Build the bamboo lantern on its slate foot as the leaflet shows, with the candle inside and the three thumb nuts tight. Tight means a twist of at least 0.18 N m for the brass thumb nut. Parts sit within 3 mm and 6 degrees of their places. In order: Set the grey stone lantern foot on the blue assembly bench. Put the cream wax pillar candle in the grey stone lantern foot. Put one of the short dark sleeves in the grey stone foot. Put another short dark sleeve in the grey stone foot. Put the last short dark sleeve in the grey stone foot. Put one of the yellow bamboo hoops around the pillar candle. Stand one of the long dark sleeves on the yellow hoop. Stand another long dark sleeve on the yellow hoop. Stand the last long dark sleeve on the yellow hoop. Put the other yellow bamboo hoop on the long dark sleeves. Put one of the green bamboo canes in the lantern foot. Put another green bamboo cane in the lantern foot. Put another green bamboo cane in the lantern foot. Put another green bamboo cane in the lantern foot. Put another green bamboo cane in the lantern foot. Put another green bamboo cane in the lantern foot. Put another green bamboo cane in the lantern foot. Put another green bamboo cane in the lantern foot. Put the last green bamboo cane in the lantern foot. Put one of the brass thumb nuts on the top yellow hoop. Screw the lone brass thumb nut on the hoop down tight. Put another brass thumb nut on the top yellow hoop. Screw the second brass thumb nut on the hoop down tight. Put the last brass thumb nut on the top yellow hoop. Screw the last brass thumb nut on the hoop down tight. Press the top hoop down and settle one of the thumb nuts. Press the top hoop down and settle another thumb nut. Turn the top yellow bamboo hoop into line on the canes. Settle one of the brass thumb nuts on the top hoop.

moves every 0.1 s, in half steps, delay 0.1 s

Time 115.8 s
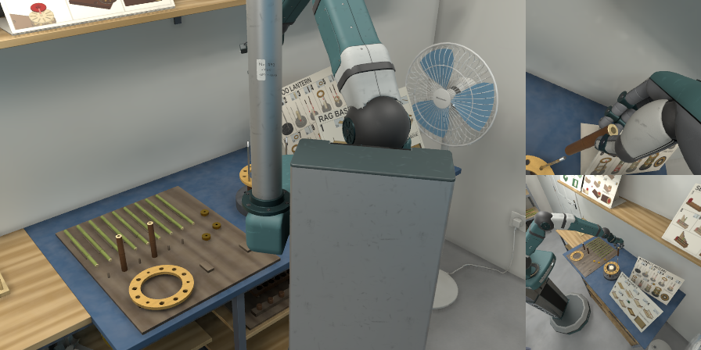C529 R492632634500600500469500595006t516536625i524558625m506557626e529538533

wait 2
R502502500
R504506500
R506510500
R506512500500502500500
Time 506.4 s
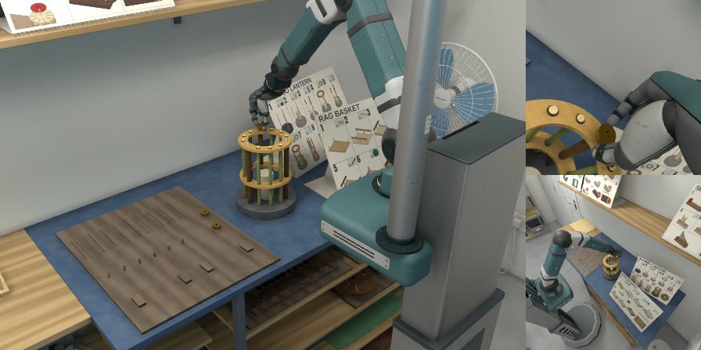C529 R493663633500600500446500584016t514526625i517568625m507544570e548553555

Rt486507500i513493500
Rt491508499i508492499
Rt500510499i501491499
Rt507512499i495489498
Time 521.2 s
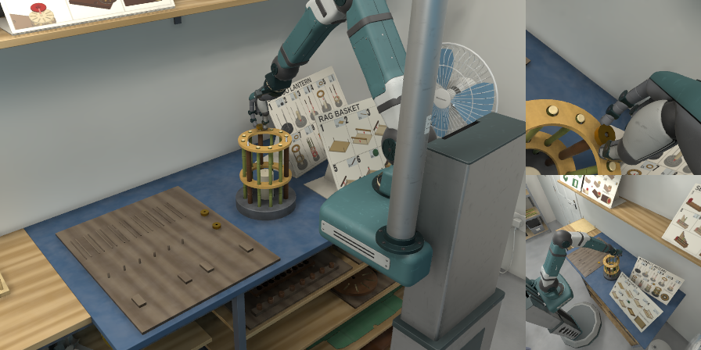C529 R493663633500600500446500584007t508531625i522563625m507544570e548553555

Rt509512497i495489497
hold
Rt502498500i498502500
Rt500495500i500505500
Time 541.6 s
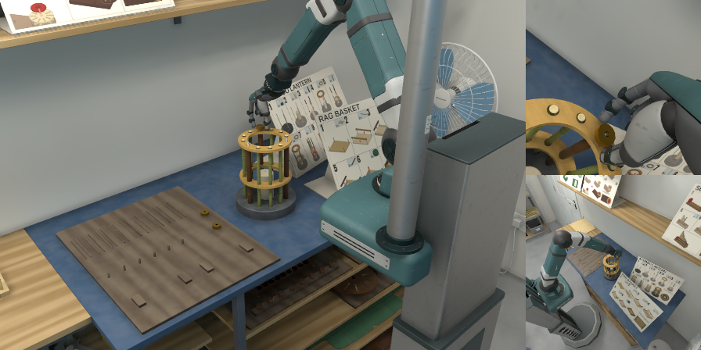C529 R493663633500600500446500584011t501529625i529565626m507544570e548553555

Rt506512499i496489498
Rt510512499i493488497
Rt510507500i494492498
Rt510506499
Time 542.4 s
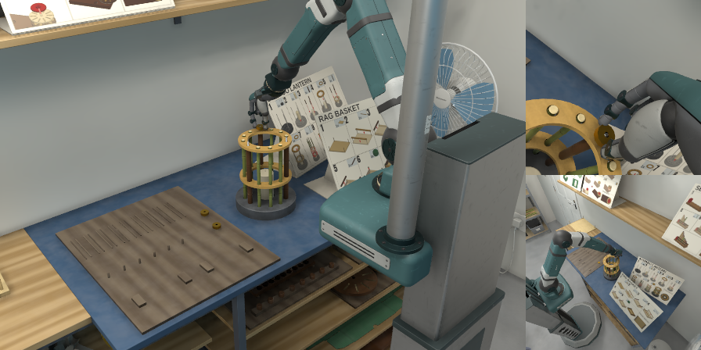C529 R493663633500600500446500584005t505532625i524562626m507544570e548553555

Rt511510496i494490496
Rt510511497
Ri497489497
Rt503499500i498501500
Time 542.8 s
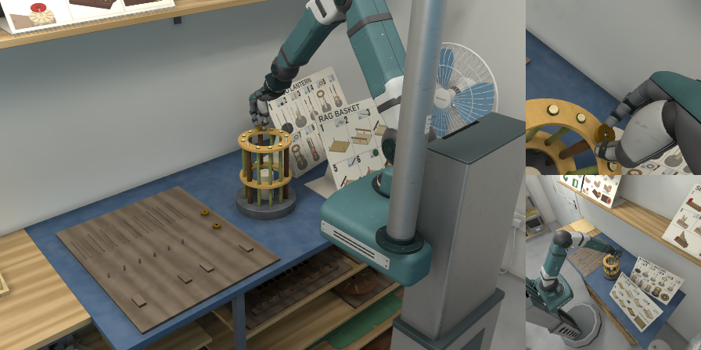C529 R493664633500600500446500584009t513530625i517564625m507544570e548553555

Rt501496500i499504500
R500500500t500496500i500504500
Rt496497500i504503500
Rt490501500i510499500
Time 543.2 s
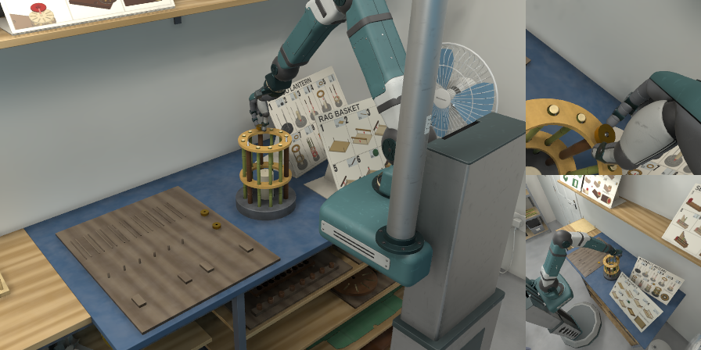C529 R493664633500600500446500584015t515526625i515568626m507544570e548553555

Rt486505500i514495500
Rt487508500i512493500
Rt494509499i505492499
Rt503511499i498490498
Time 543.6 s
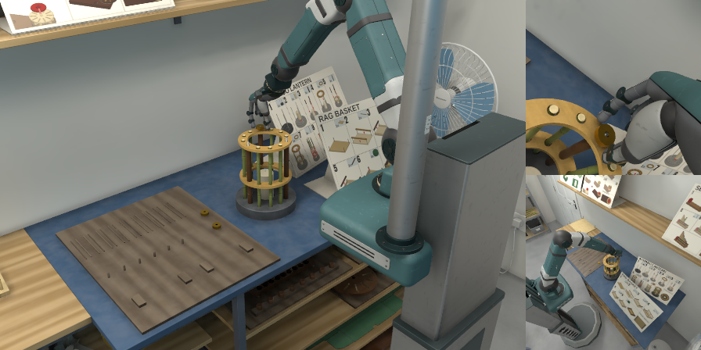C529 R493664633500600500446500584008t499531625i530563626m507544570e548553555

Rt509512499i494488497
Rt511507500
Ri495492498
Rt511506499i495493497
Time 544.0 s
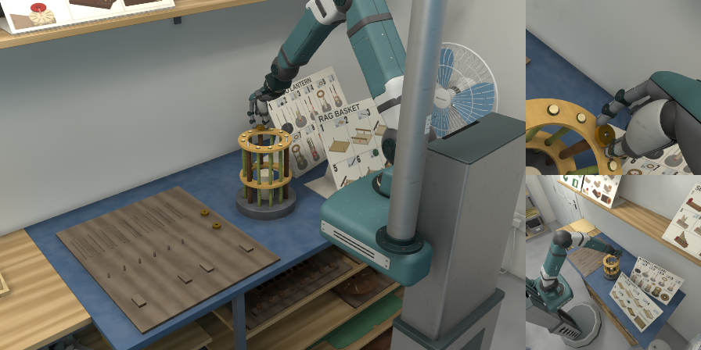C529 R493664633500600500446500584001t502535625i528559625m507544570e548553555

Rt511507498i494492496
Rt511508497i494492496
Rt511509497i493492496
Rt511510497i494491497
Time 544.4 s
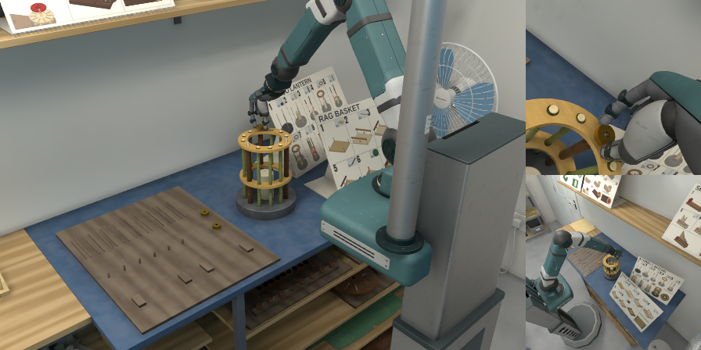C529 R493664633500600500446500584006t506532625i524562625m507544570e548553555

Rt511511497i495490497
Ri497489497
Rt504500500i497500500
Rt502497500i498503500
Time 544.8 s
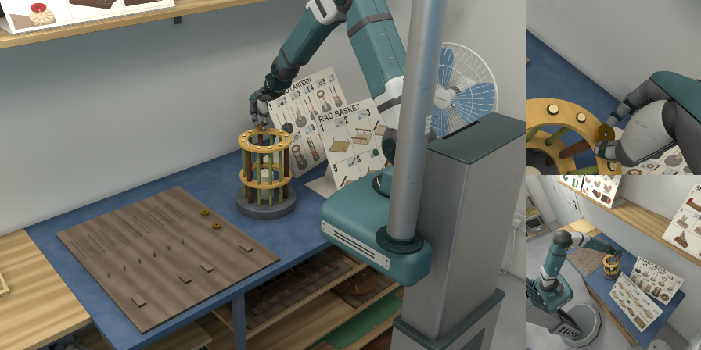C529 R493664633500600500446500584010t514530625i516565626m507544570e548553555

Rt501495499i499504499
Rt499497499i502503499
Rt493499500i508501500
Rt487504500i513497500
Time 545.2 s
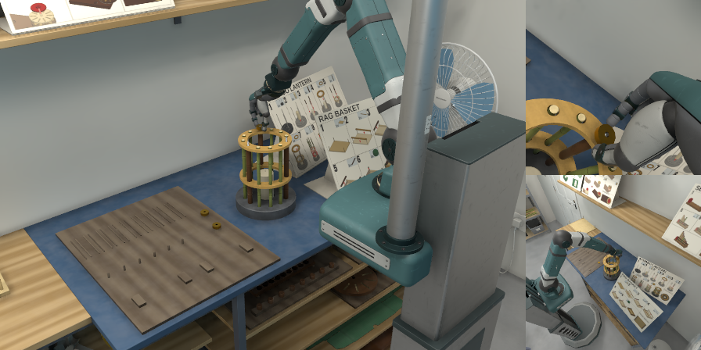C529 R493664633500600500446500584016t514526624i516568625m507544570e548553555

Rt485507500i513493500
Rt491508500i508492500
Rt500510500i501491499
Rt507512499i495489498
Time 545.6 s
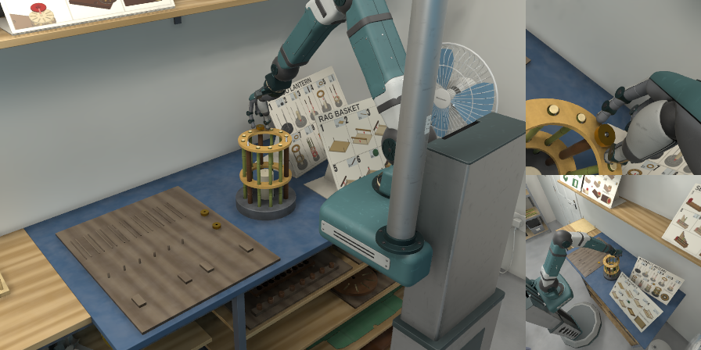C529 R493664633500600500446500584006t499532625i531562625m507544570e548553555

Rt510512499i494488497
Rt510507500i494492498
Rt511506499
Ri494493497
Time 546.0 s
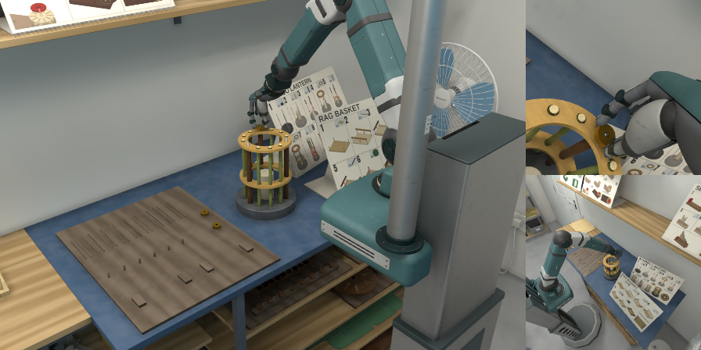C529 R493664633500600500446500584002t502535625i528559626m507544570e548553555

Rt511508497i494492496
Rt512509497i494492496
Rt511510497i494491496
Rt511511497i495490497
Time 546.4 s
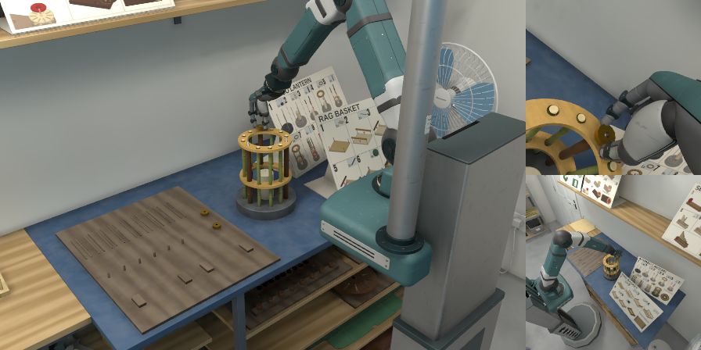C529 R493664633500600500446500584007t508531625i522563626m507544570e548553555

Rt510512497i496489497
Rt508512496
Rt502498499i498502499
Rt501495499i499504499
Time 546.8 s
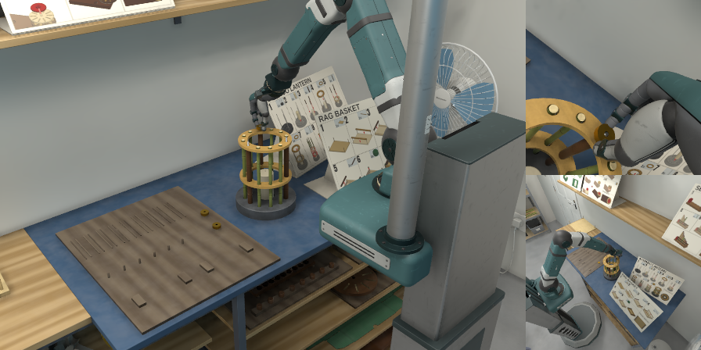C529 R493664633500600500446500584010t515530625i516565626m507544570e548553555

Rt499496500i500504500
Rt494498500i505502500
Rt488502500i511499500
Rt486506500i514495500
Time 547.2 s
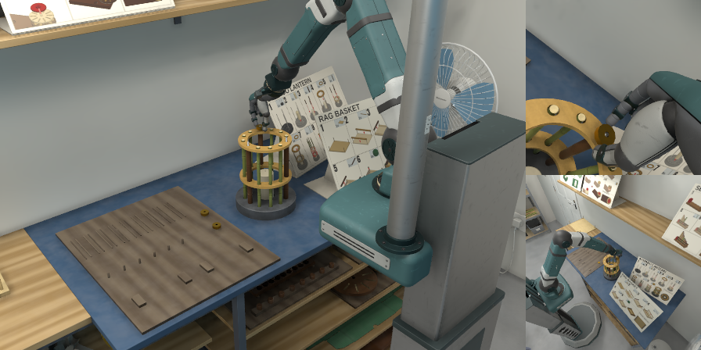C529 R493664633500600500446500584016t511525625i518568625m507544570e548553555

Rt489508500i511493500
Rt497509500i504492500
Rt505511499i497489498
Rt509512499i493488497
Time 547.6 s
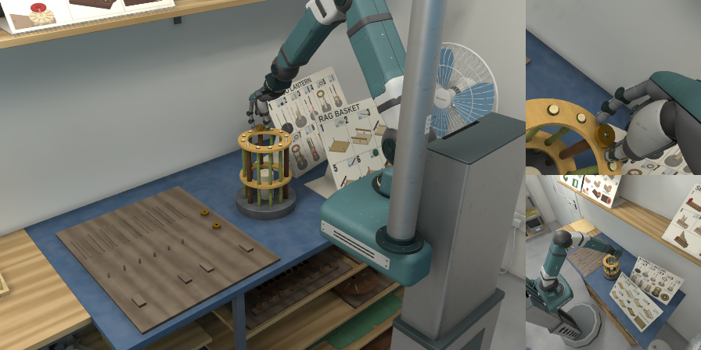C529 R493664633500600500446500584003t500534625i530561625m507544570e548553555

Rt510508499i494491497
Rt510507499i495492497
Rt511507499i495492497
Rt511507499i495492497
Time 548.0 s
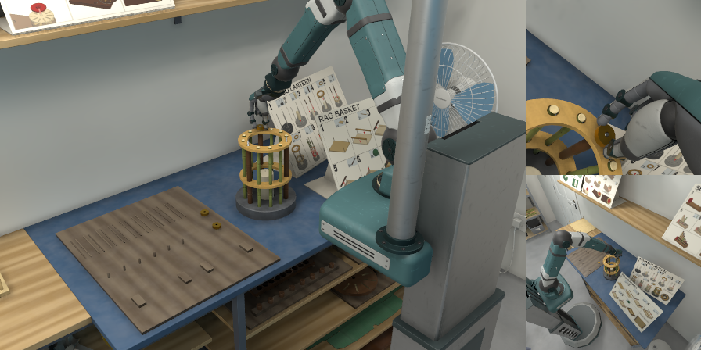C529 R493664633500600500446500584003t503534625i527560626m507544570e548553555

Rt511508498i494492497
Rt511509497i494491496
Rt511510496i494491496
Rt510511496i495490496
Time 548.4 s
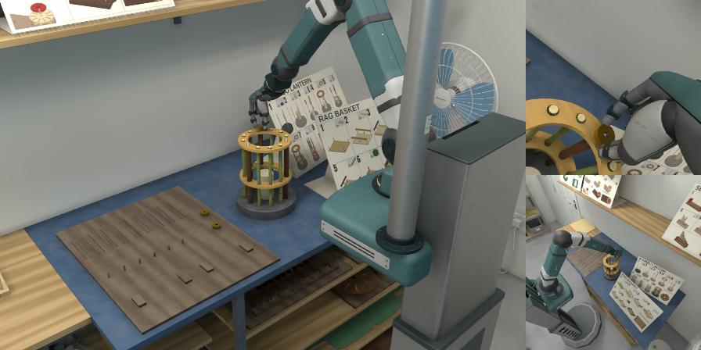C529 R493664633500600500446500584008t508531625i521563626m507544570e548553555

Rt509512497
Rt503500500i497501500
Rt502497500i499504500
Rt501496500i500505500
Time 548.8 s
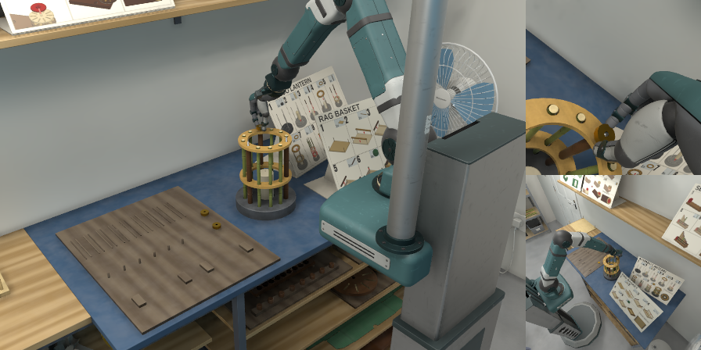C529 R493664633500600500446500584011t514529625i515566626m507544570e548553555

Rt497497500i503503500
Rt491500500i509500500
Rt486504500i513495500
Rt486507500i513493500
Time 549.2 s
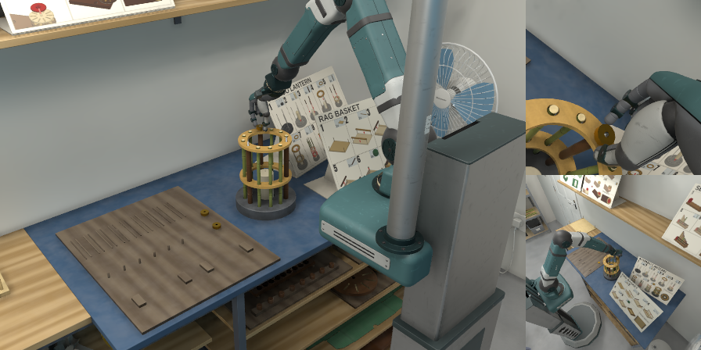C529 R493664633500600500446500584015t509526625i521569626m507544570e548553555

Rt493508499i507492499
Rt502510499i499491498
Rt509512499i494488498
Rt509511499i493489497
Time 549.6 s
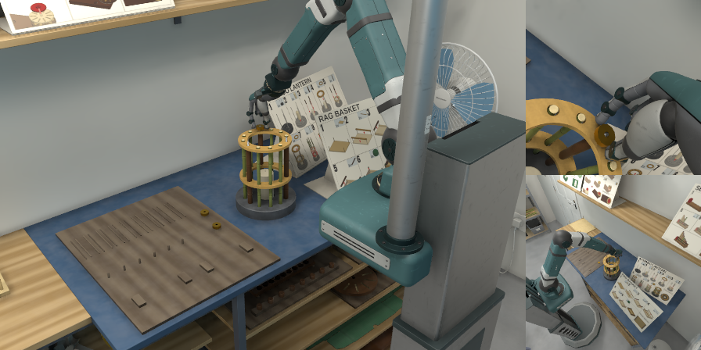C529 R493664633500600500446500584002t501535624i530559625m507544570e548553555

Rt510507500i495492498
Rt510507499i495492497
R502502500t511507499i495492497
Rt511508498i494492497
Rt512508497i494492496
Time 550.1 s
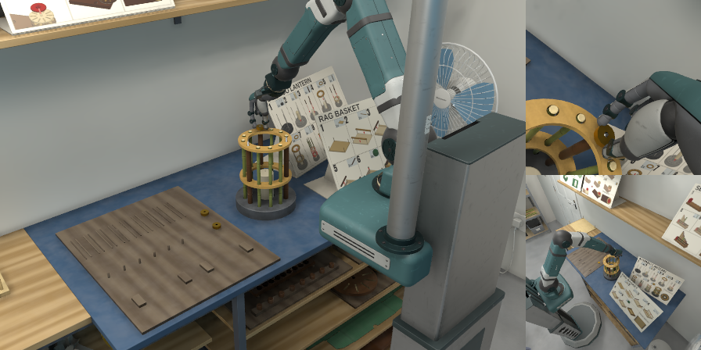C529 R493663633500600500446500584004t504534625i526561626m507544570e548553555

Rt512509497i494491496
Rt512510497i495490496
Ri496489497
Rt508512497
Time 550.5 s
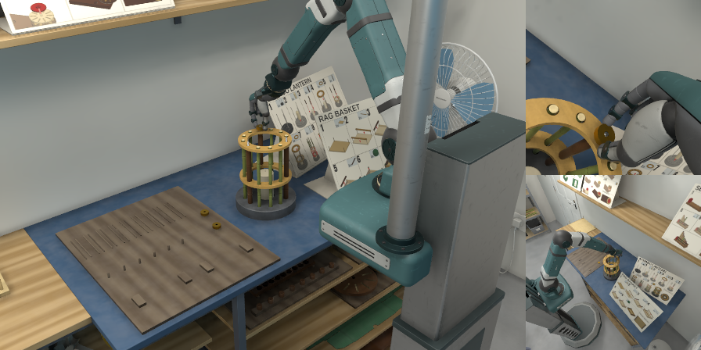C529 R493664633500600500446500584009t510530625i519564626m507544570e548553555

Rt502498500i497502500
Rt501495499i499504499
Rt499495499i501504499
R500500500t494498500i507501500
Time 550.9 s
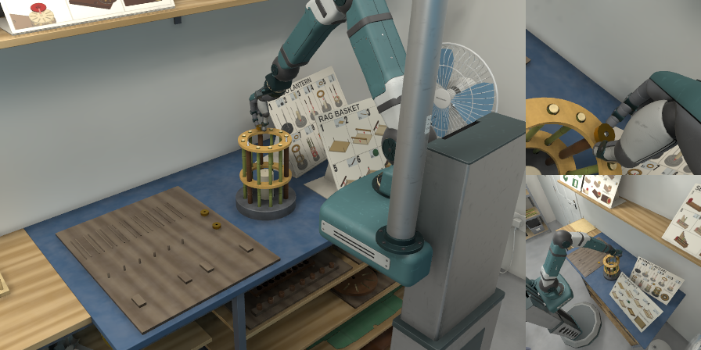C529 R493664633500600500446500584012t514528625i515567626m507544570e548553555

Rt488502500i512498500
Rt485507500i513494500
Rt490508500i509492500
Rt498509500i502491499
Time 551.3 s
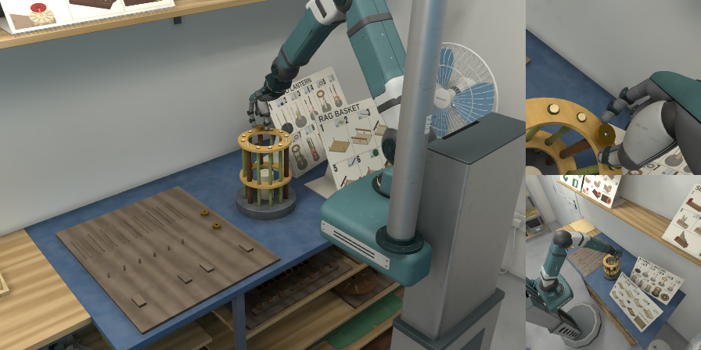C529 R493664633500600500446500584013t503528625i527566625m507544570e548553555

Rt506511499i496489498
Rt510512499i494488497
Rt510507500i494491498
Rt510507499i495492497
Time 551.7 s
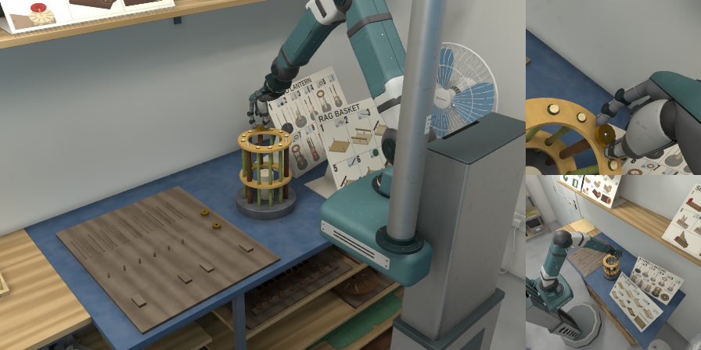C529 R493664633500600500446500584001t501536625i529559625m507544570e548553555

Rt510507499i494492497
Rt510507498i494492496
Rt512508497i494492496
Rt512509497i494491496
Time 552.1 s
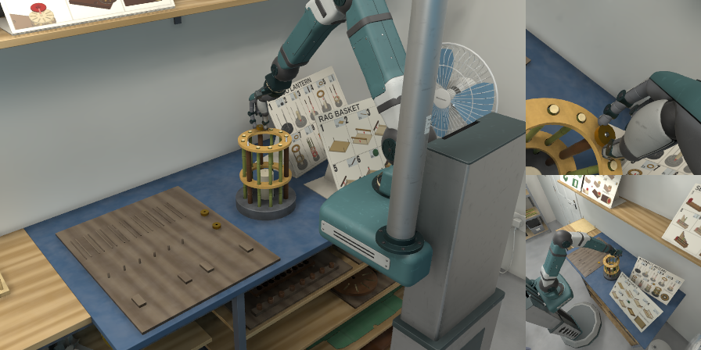C529 R493664633500600500446500584004t504533625i525561626m507544570e548553555

Rt512510497i494491497
Rt511511497
Ri497489497
Rt504499500i497501500
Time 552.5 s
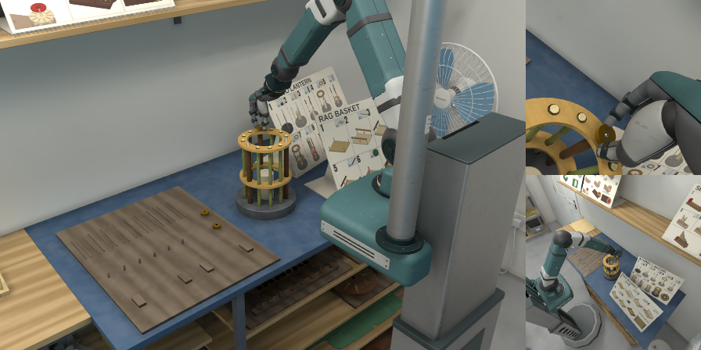C529 R493664633500600500446500584009t511530625i518564626m507544570e548553555

Rt502496500i498504500
Rt501495499i500504499
Rt496497499i504502499
Rt490501500i510499500
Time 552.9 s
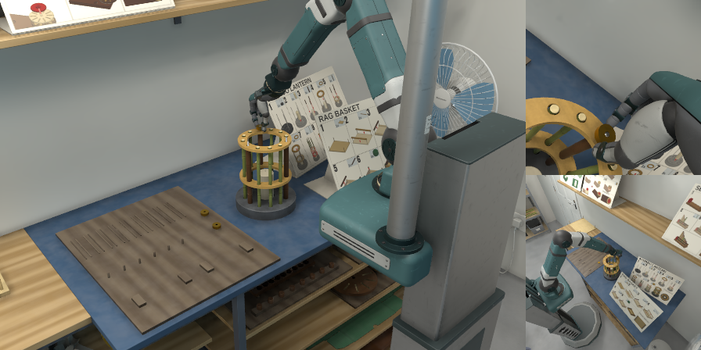C529 R493664633500600500446500584014t514527625i515568626m507544570e548553555

Rt486505500i514495500
Rt487508500i512493500
Rt495509500i506492500
Rt503511500i498490499
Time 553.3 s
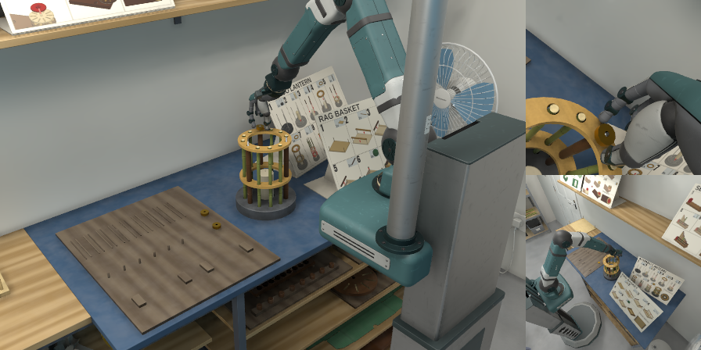C529 R493664633500600500446500584010t501529625i529564625m507544570e548553555

Rt509512499i493488497
Rt511508499i494491497
Rt510506499i495492497
Rt511506499i495492497
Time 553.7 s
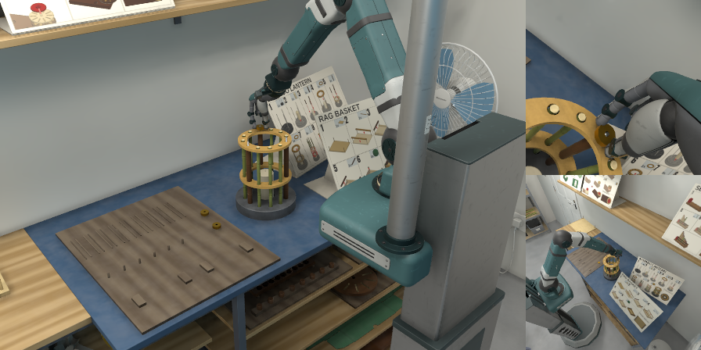C529 R493664633500600500446500584000t501536624i528559626m507544570e548553555

Rt511507499i494493497
Rt512507498i494492496
Rt513508497i494492496
Rt513509497i494491496
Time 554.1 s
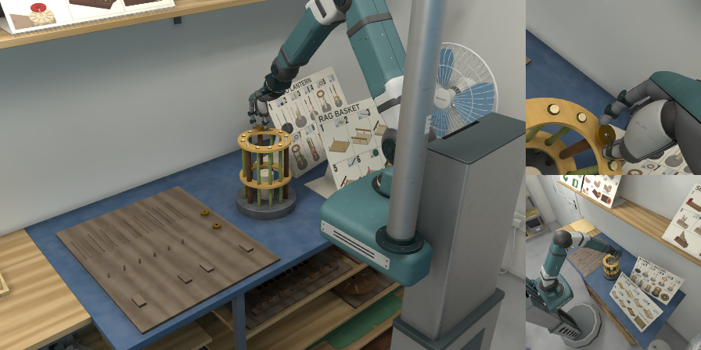C529 R493664633500600500446500584005t504533625i524562626m507544570e548553555

Rt512510497i494490497
Rt511511497
Rt507511497i498489497
Rt505506498i499494498
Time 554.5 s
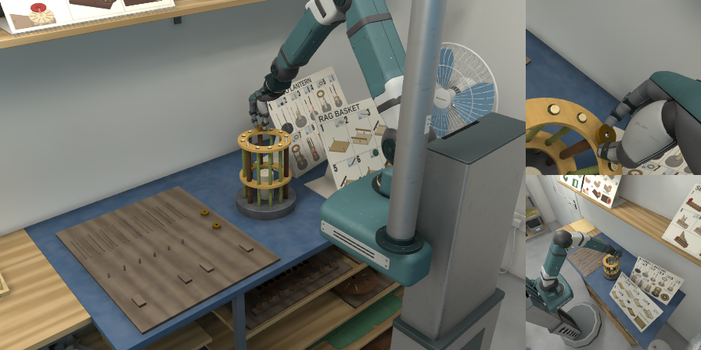C529 R493664633500600500446500584009t510530624i517564626m507544570e548553555

Rt504498499i499502499
Rt504495500i499505500
hold
hold
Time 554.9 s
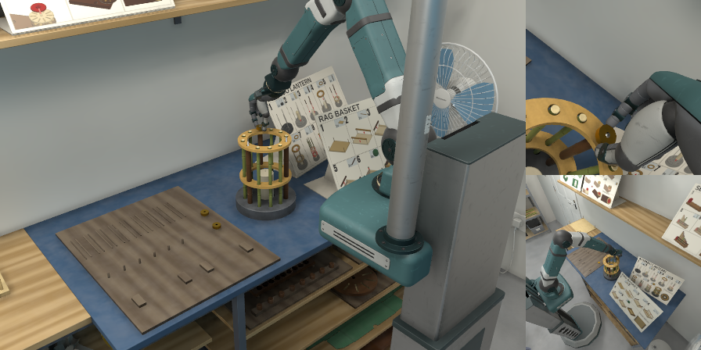C529 R493664633500600500446500584013t513527624i515567625m507544570e548553555

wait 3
Rm500500502
hold
Rt501498500i500501500
R500490500m499500502
R500474500
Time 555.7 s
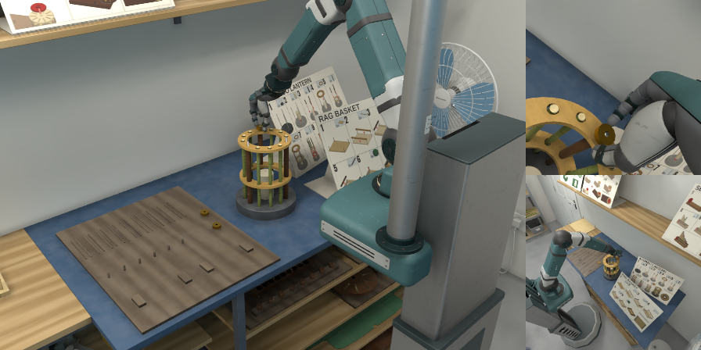C529 R493664633500600500446500584017t515525624i515570626m507544571e548553555

R500456500m500500502
R500444498
R491442486500498500500
R481448469500494500500t500499500i500501500m500500501
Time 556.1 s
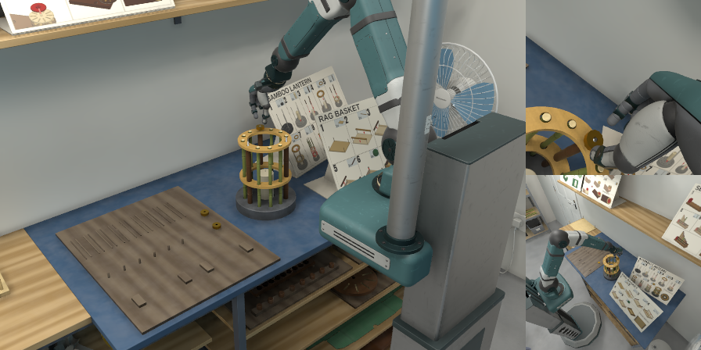C529 R493655633500600500446500584019t515523624i515571626m506544573e550550551

R465474446500488500500
R452506426500482500500
R444526415500480500500
R440532409498480500500
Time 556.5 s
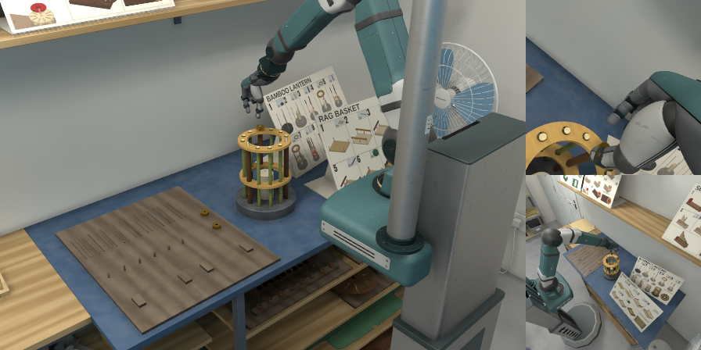C529 R487650623500600500439500579020t515522624i515572626m506544574e551547544

R440532407498480500500
R440532409500478500500t500499500
R442538411500478500500
R444546413498480500500
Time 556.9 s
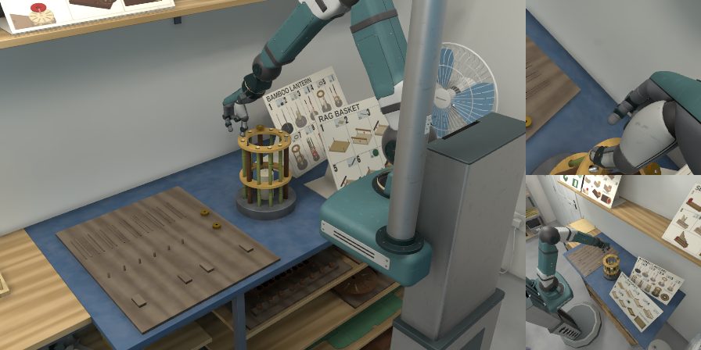C529 R475656604500600500428500569020t515522624i515572626m506544574e547547540

R446558418498482500500
R453572428500482502500
R463586444500486502500
R472596457500490500500
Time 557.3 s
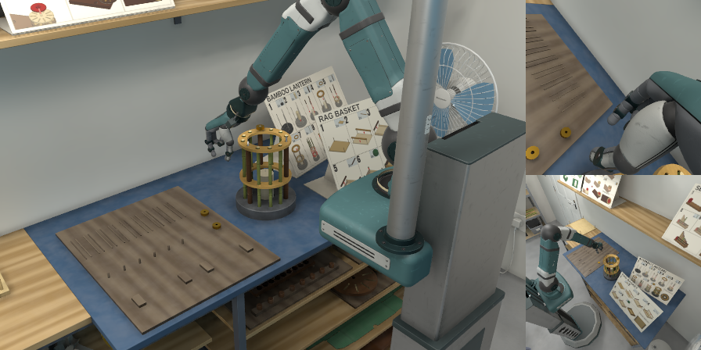C529 R465669588500600500419500558021t515522624i515572626m506544574e538550540

R483604473
R491608486500498502500
R496600494
R500588498
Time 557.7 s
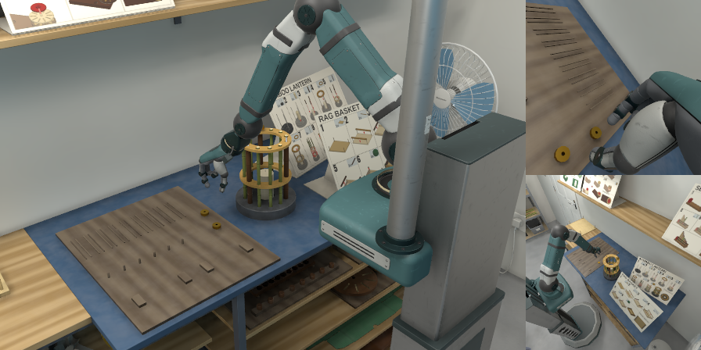C529 R461690582500600500416500554021t515522624i515572626m506544574e525562545

R502568498500500500500
R500548500
R500528500
hold
